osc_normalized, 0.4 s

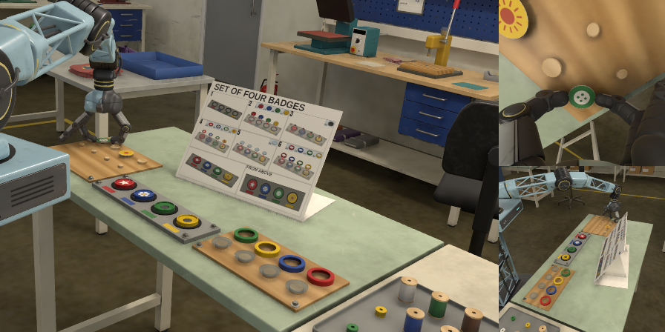R 876 450 4, 0 0 -100, -51 86 0, 42, tips 0 -34 158, 30 124 158, 0 31 160, -30 122 160. Camera -482 -787 615, 83 43 -34, 49 -87 9

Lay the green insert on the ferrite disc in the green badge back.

[-0.001, -0.002, 0.064, 0.000, 0.000, 0.000, 0.49, 0.000, 0.000, 0.000, 0.000, -0.007, 0.007, 0.000, 0.000, 0.000, 0.000, -0.005, 0.008]
